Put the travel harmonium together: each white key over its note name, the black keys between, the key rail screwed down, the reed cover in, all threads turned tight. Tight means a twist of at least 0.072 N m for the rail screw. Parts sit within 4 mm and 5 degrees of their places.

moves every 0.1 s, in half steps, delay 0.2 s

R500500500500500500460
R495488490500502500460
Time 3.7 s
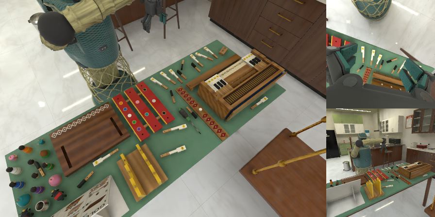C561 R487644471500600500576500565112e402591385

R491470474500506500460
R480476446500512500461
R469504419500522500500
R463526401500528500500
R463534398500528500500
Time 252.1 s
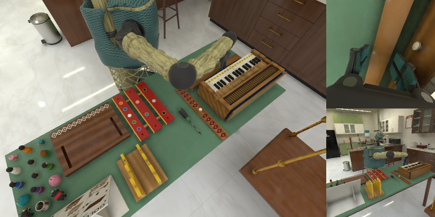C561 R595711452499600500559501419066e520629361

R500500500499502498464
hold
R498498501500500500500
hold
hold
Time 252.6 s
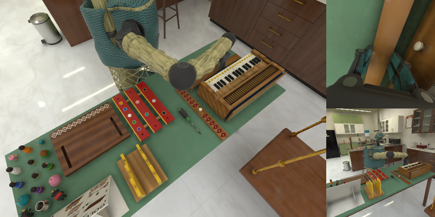C561 R595711452500600500559500419049e520629361

hold
hold
R501498502
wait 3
R498470501
R498440501
R500416500e486470500
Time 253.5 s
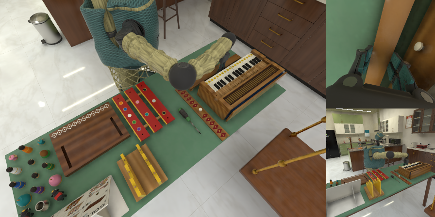C561 R595712452500600500559500419049e520629361

R501404502e485466502
R503398501e484460505
R503396498e485460507
R513402487
R527414471
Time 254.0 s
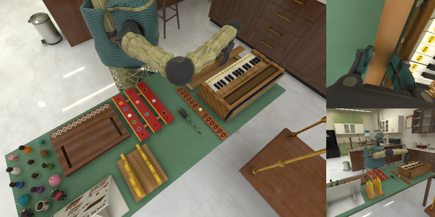C561 R595689452500600500559500419049e516620361

R545442451
R558472435
R565496426
R566506425
R566510425e513524499
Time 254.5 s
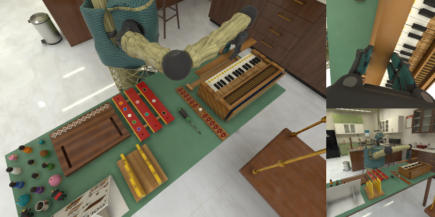C561 R604670442500600500559501419049e514614362

R564510425
R560514430
R551516442
R536520463
R520522483
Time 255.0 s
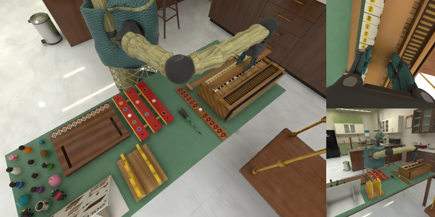C561 R621673421499600501559501419049e517620362

R507514493
R502504499
hold
hold
hold
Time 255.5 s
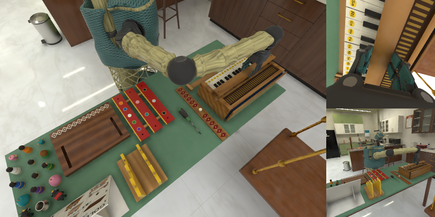C561 R627677416500600500559500419049e519622362

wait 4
R497500499501500502500
R494502499502500503500
R493506497503500505500
R493506497506500506500
R492506498506500506500
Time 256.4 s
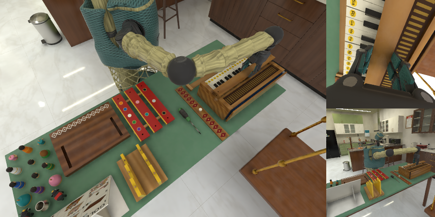C561 R626678416499600501559502419049e519622362

R494506499503500505500
R497508499503500505500
R501508502
R501506502
R502502503
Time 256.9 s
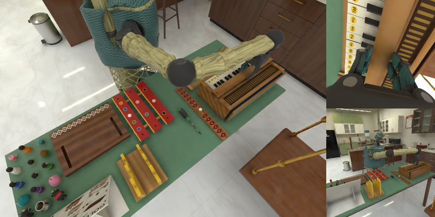C561 R625680415494600505559508419049e519624361

R502500503
R504498507
R506498506
R506498506
R506498506
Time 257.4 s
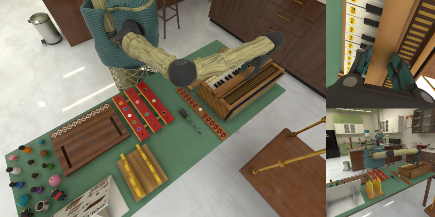C561 R626681415493600506559509419049e520625362

R506496506
R506496506
R498498501
hold
hold
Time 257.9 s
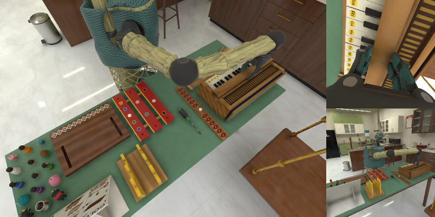C561 R627681416493600506559509419049e521624363

hold
R501498502
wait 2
R498502501502500499500
R498506501502500496500
R498506501
